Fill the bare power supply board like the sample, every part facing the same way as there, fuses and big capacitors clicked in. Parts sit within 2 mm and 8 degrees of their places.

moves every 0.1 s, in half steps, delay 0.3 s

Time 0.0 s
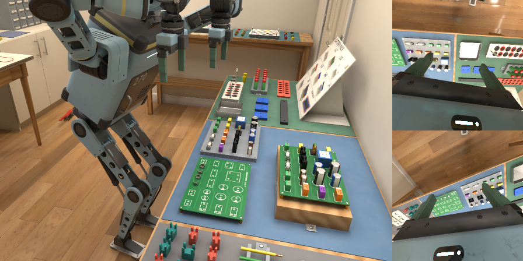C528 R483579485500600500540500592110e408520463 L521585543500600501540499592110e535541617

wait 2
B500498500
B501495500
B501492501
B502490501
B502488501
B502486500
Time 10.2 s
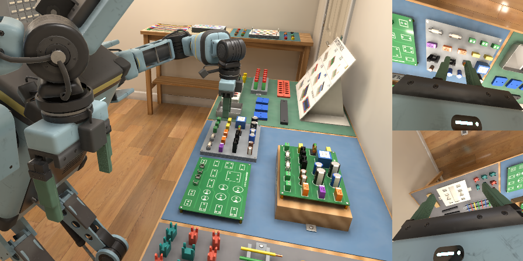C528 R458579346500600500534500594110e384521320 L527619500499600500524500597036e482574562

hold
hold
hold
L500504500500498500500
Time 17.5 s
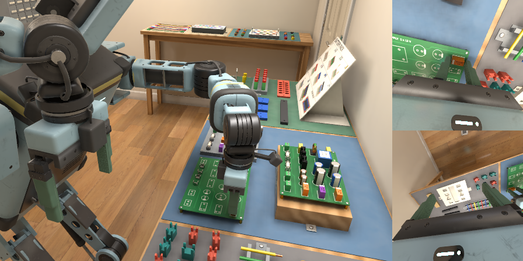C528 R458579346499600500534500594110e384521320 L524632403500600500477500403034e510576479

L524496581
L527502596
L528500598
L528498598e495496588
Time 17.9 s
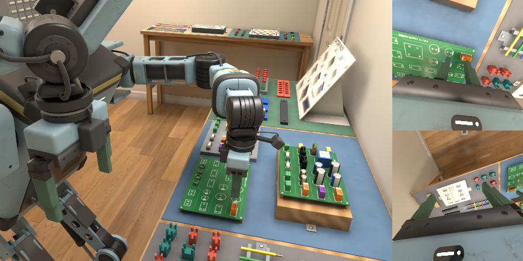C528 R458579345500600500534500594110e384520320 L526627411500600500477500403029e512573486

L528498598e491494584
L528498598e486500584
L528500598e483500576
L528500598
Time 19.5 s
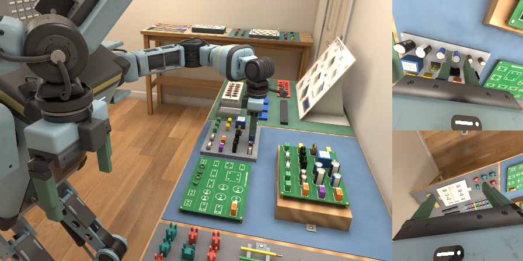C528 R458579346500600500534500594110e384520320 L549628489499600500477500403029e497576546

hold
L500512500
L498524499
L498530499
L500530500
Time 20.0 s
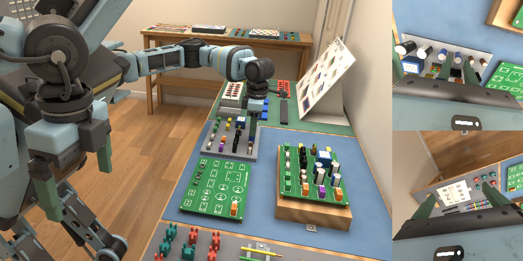C528 R458579346500600500534500594110e384520320 L549629489500600500477500403029e497576546

L500522500
L500512500
L500506500
hold
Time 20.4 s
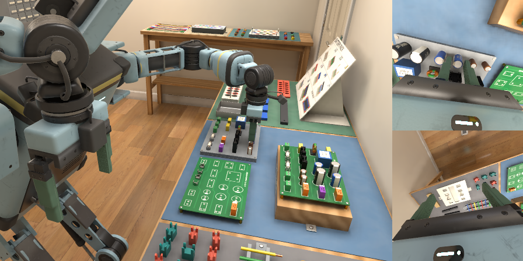C528 R458579346499600500534500594110e384520320 L549635489499600500477500403029e497578546

hold
hold
L500500500500500500495
hold
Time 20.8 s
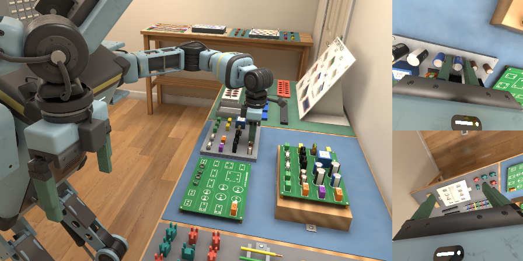C528 R458579346500600500534500594110e384520320 L549636489499600500477500403029e497579546

L500500500500500500495
L500500500500500500495
hold
L500500500500500500495
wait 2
L500500500500500500495
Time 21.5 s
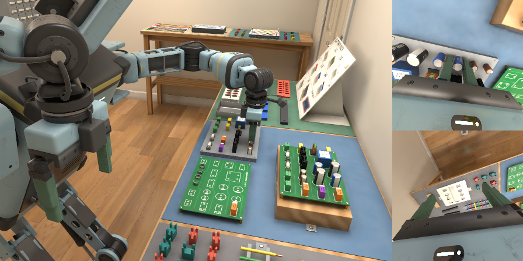C528 R458579346500600500534500594110e384520320 L549636489499600500477500403024e497579546

hold
L500498500500500500495
L501494498500500500504
L501488498
L500480500
L497466497500494500500
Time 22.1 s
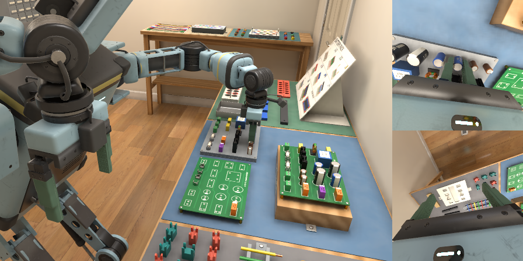C528 R458579346499600500534500594110e384520320 L549636489499600500477500403021e497579546

L495448487500482500500
L491446467500462500500e509472484
L485462447500440500500
L482480434502422501500
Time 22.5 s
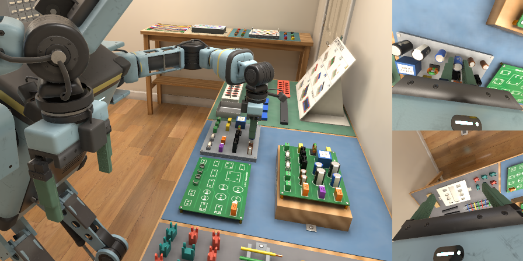C528 R458579346499600500534500594110e384520320 L548628488500600500483500401021e497576545

L480494427499412502500
L480498423500410500500e525494454
L478500424500408500500e525490450
L478500424500406500500e523492449
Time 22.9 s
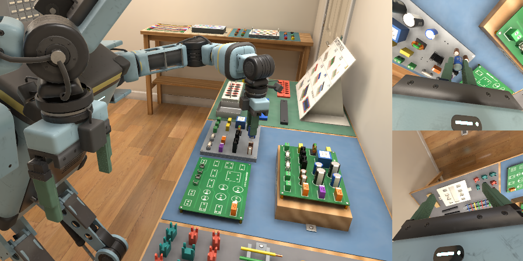C528 R458579346499600500534500594110e384520320 L545623474500600500537501407021e502573538

L478498422498406499500e521492448
Re500496500 L478500422499404502500e519492443
L478498422499402502500e518492442
L479500420500402500500e516490435
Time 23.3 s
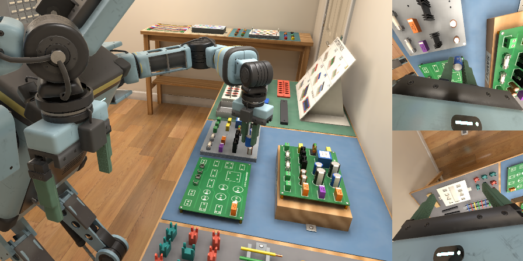C528 R458579346499600500534500594110e384522320 L540623457500600501589500454021e507571527

L477506421500402500500e515492434
L477500419500404500500
L477500421500404500500
L478500422498404499500
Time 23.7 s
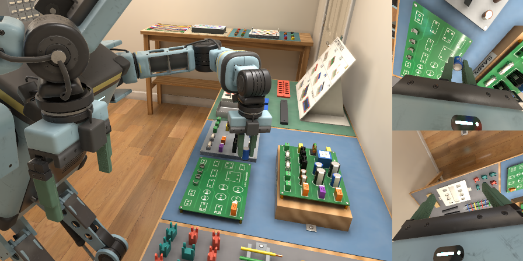C528 R458579346499600500534500594110e384520320 L535623440499600501597500526021e511569513

L479510426500406500500e502494433
L482520433500416500500
L486532448500436500500
L491538467500458500500
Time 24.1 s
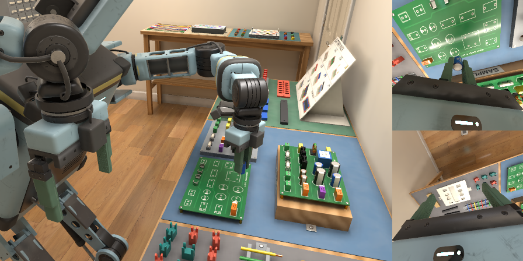C528 R458579346500600500534500594110e384520320 L530624425499600501562500578021e512569501

L496530485498480499500
L499518497498494499500
L499508502
L500502500
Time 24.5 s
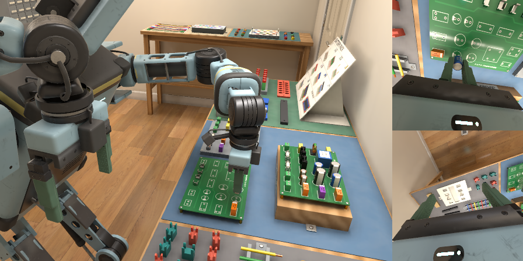C528 R458579346499600500534500594110e384521320 L527631414499600501524499597021e512571489

hold
hold
L500504500
L500508500
L498510499
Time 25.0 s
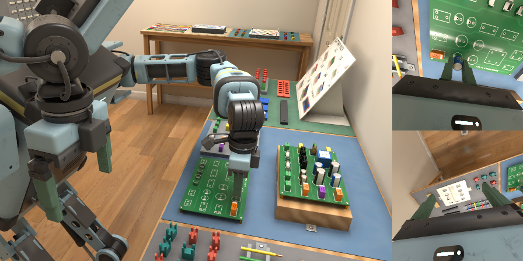C528 R458579346500600500534500594110e384521320 L527632414500600501524500597021e512572490

L498510499
L499514502
L499516502
L500510500
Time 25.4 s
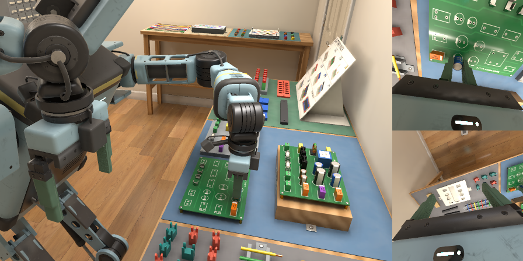C528 R458579346500600500534500594110e384521320 L527634414500600500524500597021e512573489

hold
hold
L500510500500500500490
L500516500
L502522501
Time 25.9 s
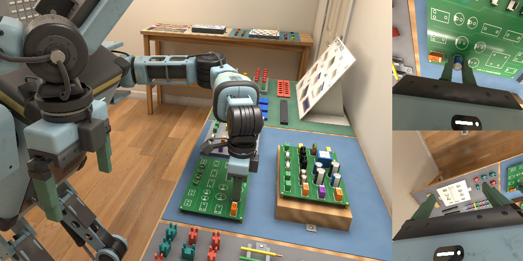C528 R458579346500600500534500594110e384521320 L527635414500600500524500597021e512574490

L502530501
L502532501
L500528500502500501500
L500518500
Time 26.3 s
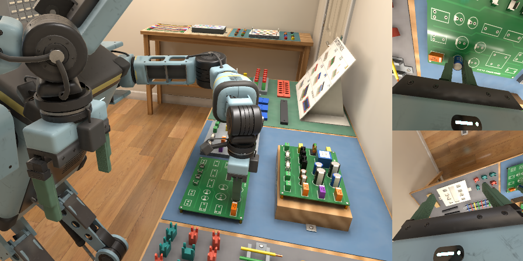C528 R457579346500600500534500594110e384520320 L527635414500600500524500597020e512574490

L500506500e499496502
L500500500e499490497
L500494500
hold
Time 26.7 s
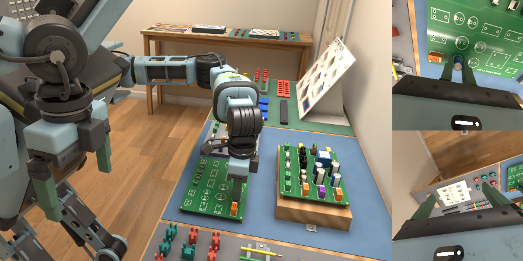C528 R458579346499600500534500594110e384521320 L527635414500600501524499597020e512574489

hold
hold
L500494500500500500510
L500494500500500500507
hold
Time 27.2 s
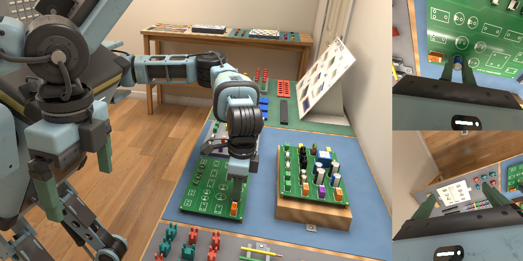C528 R458579346499600500534500594110e384520320 L527635414500600501524499597020e512573489

hold
L500496500
L500484500
L499464502
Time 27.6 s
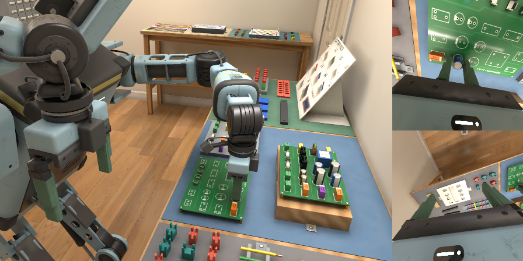C528 R458579346500600500534500594110e384520320 L527635414500600500524500597027e512573490

L500444504502498501500
L506438520500490500500
L511450543500480500500
L519468568500468500505e500480562
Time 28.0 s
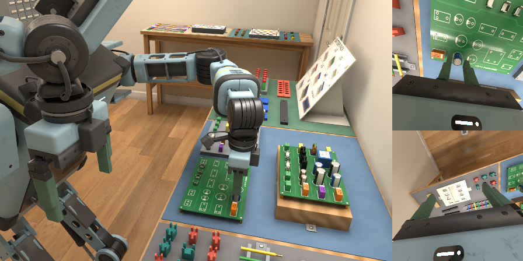C528 R458579346499600500534500594110e384520320 L527627415500600501523499597027e512569490

L525488590500458500500e495490583
L528498603500450500500e492494591
L528502607502448501500
L529500605500450500500
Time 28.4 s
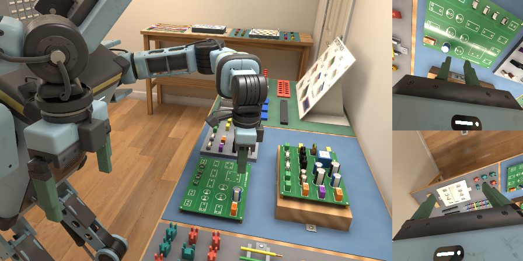C528 R458579346500600500534500594110e384520320 L531619429500600501500499600032e511565503

L531502606500450500500
L530502608500450500500e475506579
L530500608500450500500e469502578
L528500607500450500500e469502569
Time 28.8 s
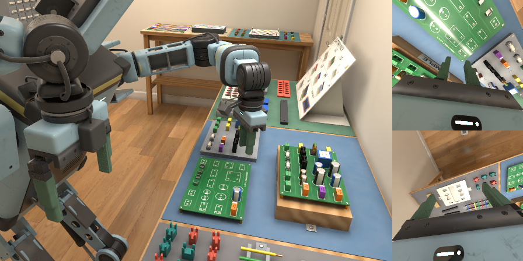C528 R458579346500600500534500594110e384520320 L537620450500600501466500594032e509566518

L528502607502450501500e466506566
L531500606502450501500e468506556
L531502606500448500500
L530504604500450500500
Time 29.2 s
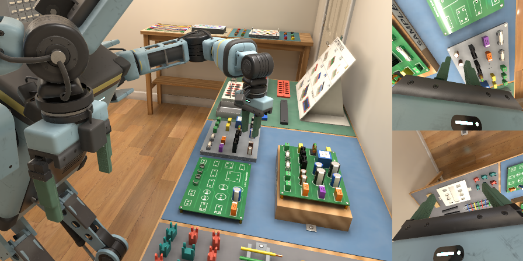C528 R458579346500600500534500594110e384520320 L544620473500600500433500574032e502567536

L528510603500452500500
L524522588500458500500
L518538566500470500500
L511548538500482500500
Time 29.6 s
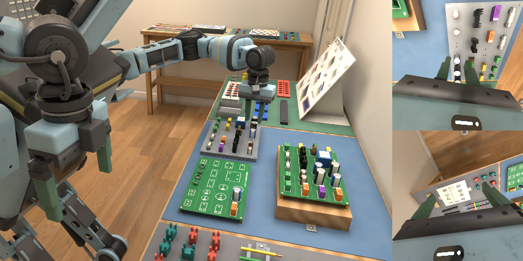C528 R458579346500600500534500594110e384520320 L551621500499600500408499539032e493570550

L506552516e498510505
L503546503
L500530500
L498516499
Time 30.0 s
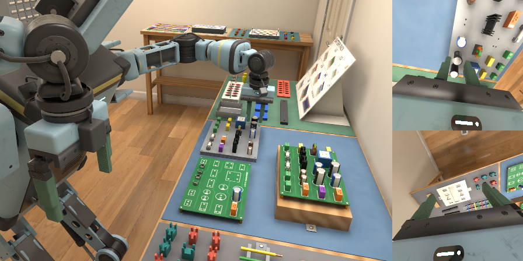C528 R458579346500600500534500594110e384520320 L554631509499600500403499524032e491573553

L500506500
hold
hold
hold
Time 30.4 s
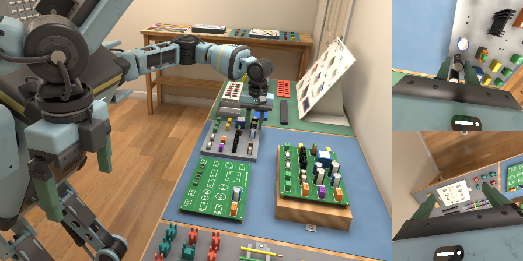C528 R458579346500600500534500594110e384520320 L554635509499600500403499524032e491575553

L498500499500498500495
hold
L500500500500500500495
L500500500500502500495
L500500500500500500495
hold
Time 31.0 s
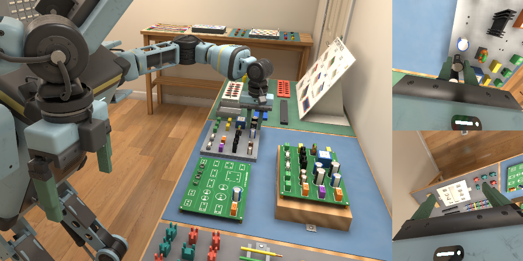C528 R458579346500600500534500594110e384520320 L553635509499600500403499523027e491575554

L500498500
L500496500500500500495
L500488500500500500504
L500480500
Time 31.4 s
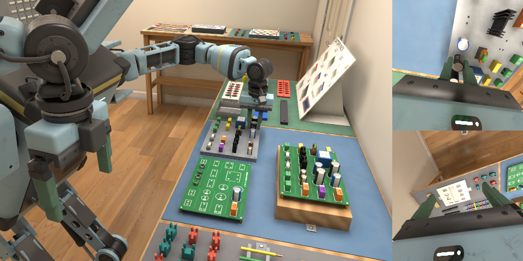C528 R458579346499600500534500594110e384520320 L553635509499600500403499523024e491575554

L499464493500504500500
L496442480500510500500
L489434457502522501500
L482446434502536501500e519474473
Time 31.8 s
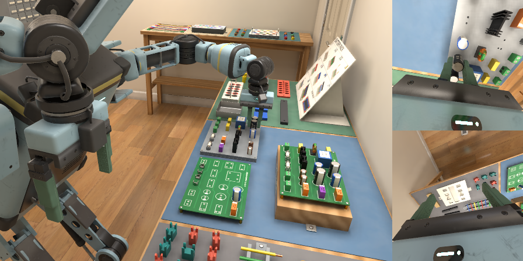C528 R458579346499600500534500594110e384520320 L553632509499600500403499524024e491573553

L477464415500546500500e524478467
L473484404499550502500e530486459
L472496397499552502500e533490451
L472500397500554500500e532492449
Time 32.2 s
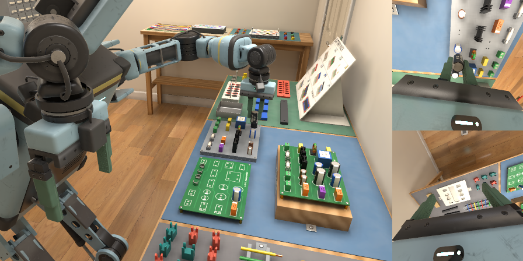C528 R458579346500600500534500594110e384520320 L551619498499600501410499543024e494569548

L473500400498554499500e532492444
L472500397497554501500e533494438
L472500397499554502500e530494434
L474502398500554500500e529492427
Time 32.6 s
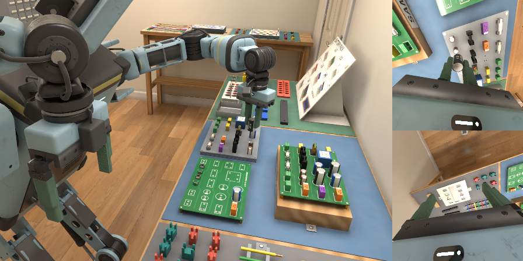C528 R458579346499600500534500594110e384520320 L545618479499600501431498572024e500567540

L474502398500554500500
L472500397498554499500
L472512402498554499500
L473526404500552500500e515508419
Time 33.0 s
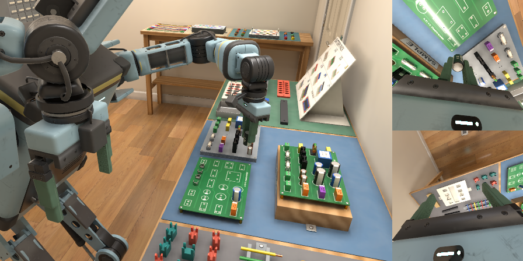C528 R458579346499600500534500594110e384520320 L538618453499600501471499596024e508565521

L476540417500544500500e510512430
L484548438500532500500
L491544463500520500500
L496528485498508499500
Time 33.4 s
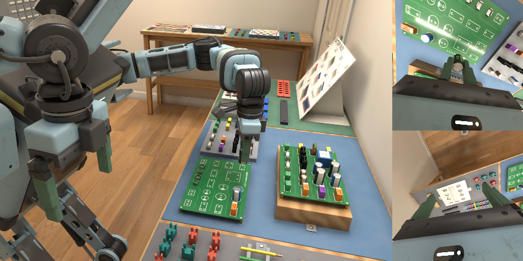C528 R458579346499600500534500594110e384520320 L533621434499600501507499600024e511566507

L499514497
L500506500
L500502500500500500500
hold
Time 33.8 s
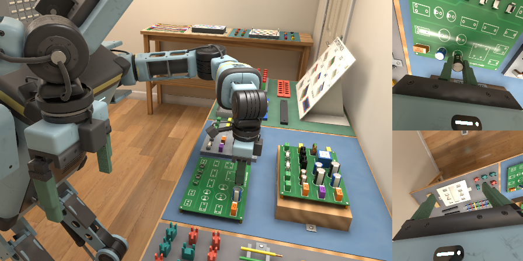C528 R458579346499600500534500594110e384520320 L530630425499600501524499597024e512571499

hold
L500506500
L500512500
L500514500
L500512500
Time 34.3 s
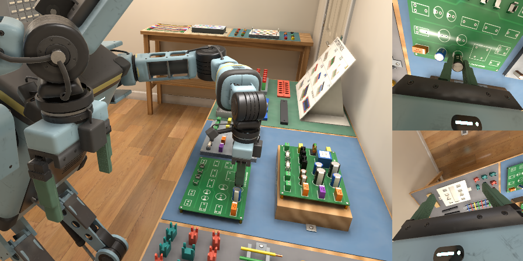C528 R458579346500600500534500594110e384520320 L530631425499600501524499597024e512571499

L500512500
L499514502
hold
hold
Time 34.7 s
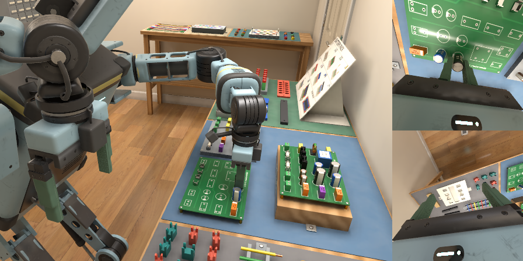C528 R458579346500600500534500594110e384520320 L530633425499600501524499597024e512572499

L497504501
L497494501
L497492501
L500494500500502500500
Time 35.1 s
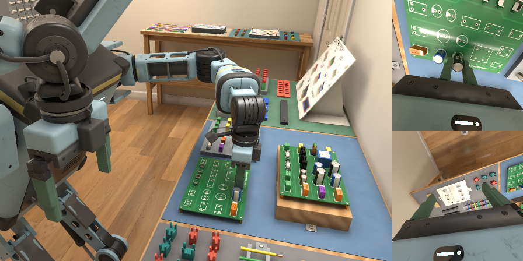C528 R457579346500600500534500594110e384520320 L530633425500600501524499597024e512573499

L500502500
L500508500
L500512500
L500512500
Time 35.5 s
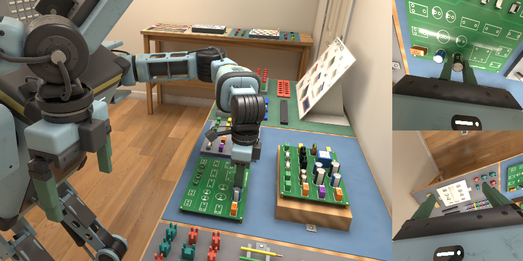C528 R458579346500600500534500594110e384520320 L530632425499600501525499597024e512572499

L500508500
hold
hold
L500510500500500500490
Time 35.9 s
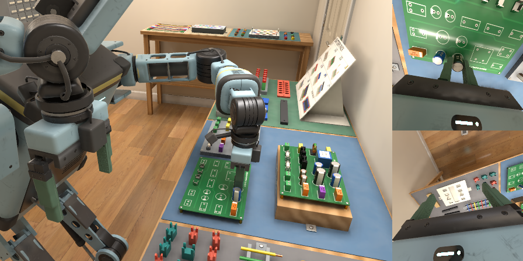C528 R458579346500600500534500594110e384520320 L530634425499600501525499597024e512573499

L500516500
L500524500
L500530500
L500530500
hold
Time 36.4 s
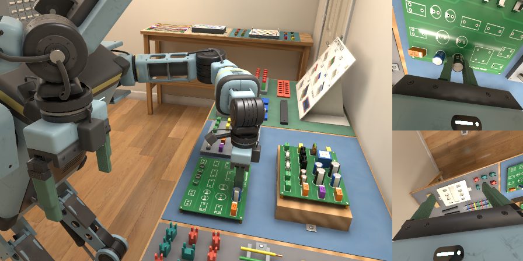C528 R457579346500600500534500594110e384520320 L530635425499600501524499597023e512574499

L500518500e500500500
L500506500
L500500500
L500496500
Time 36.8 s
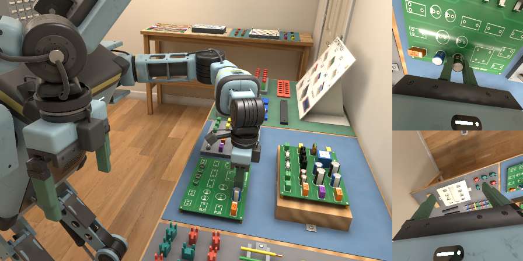C528 R457579346500600500534500594110e384520320 L530635425499600501524499597023e512573499

L500494500
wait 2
L500494500500500500510
L500494500500500500507
hold
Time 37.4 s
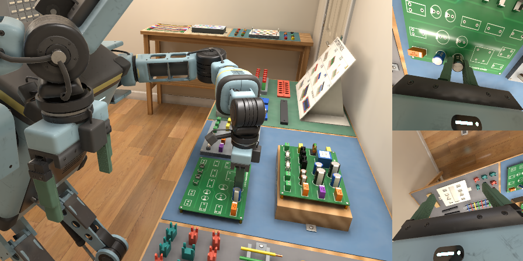C528 R458579346499600500534500594110e384520320 L530635425499600501524499597023e512573499

hold
L500496500
L499484502
L499466502
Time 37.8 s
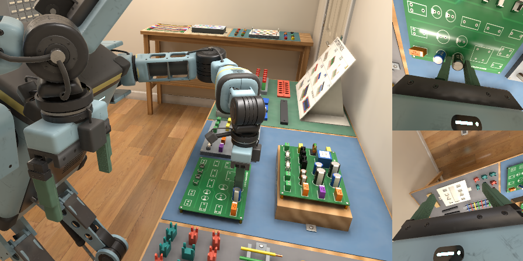C528 R458579346500600500534500594110e384520320 L530634425499600501524500597030e512573499

L500448504
L502444519
L505458542
Re500502500 L510478566500500500521e492484560
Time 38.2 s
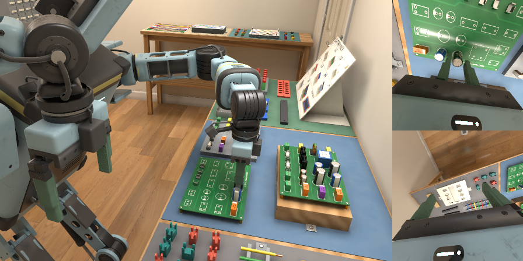C528 R458579346500600500534500594110e384520320 L530626425499600501524499597030e512569500

L513492587
L514498601
L514500605
L514502605e472504586
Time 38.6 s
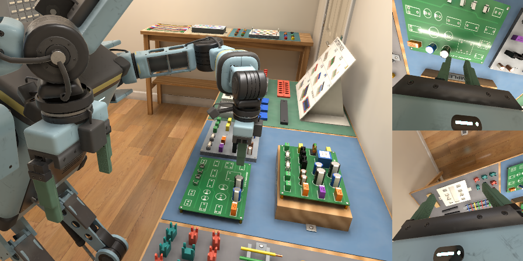C528 R458579346499600500534500594110e384520320 L532620439500600501524500597044e510566512

L514502603e469506583
L516500604e465510576
L516502604e460506574
L514502605
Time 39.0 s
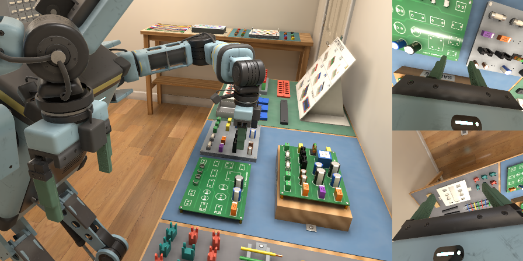C528 R458579346500600500534500594110e384520320 L535620459499600500524500597051e506568528

L515500603
L515500603
L515500606502498501500
L516500604
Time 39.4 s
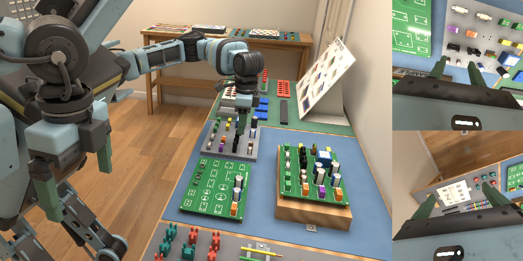C528 R458579346500600500534500594110e384520320 L539621485499600500524500597051e495570548

L515502603
L512506594
L510510575
L508524550
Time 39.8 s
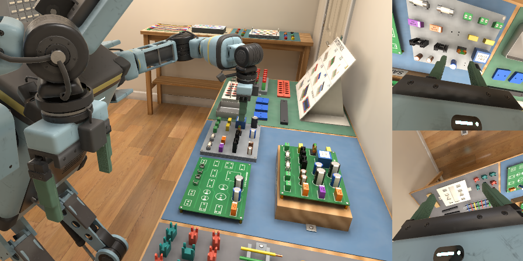C528 R458579346500600500534500594110e384520320 L542621508499600501524500597051e485573559

L504540524e489504510
L503550508e496506505
L501552503e499508502
L500546500
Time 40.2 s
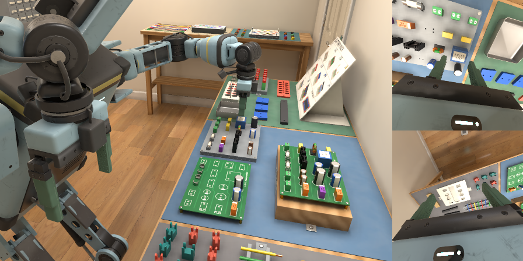C528 R458579346500600500534500594110e384520320 L543626520499600501524500597051e481575563

L501530498
L498518499
hold
L500500500
